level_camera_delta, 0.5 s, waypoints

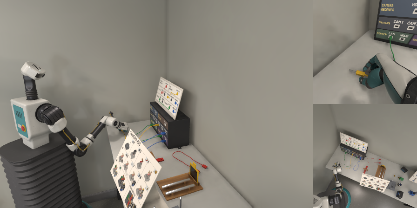R -314 808 1607, -23 82 52, 90 -3 43, 12, tips 15 28 125, 15 66 126, 6 43 75, -10 40 67, -21 39 60. Base. Camera 824, -1 33 94, 100 2 0

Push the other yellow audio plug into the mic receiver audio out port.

R500503500500500500492t500505500i500494500m500500500r500500500l500500500 B500500500
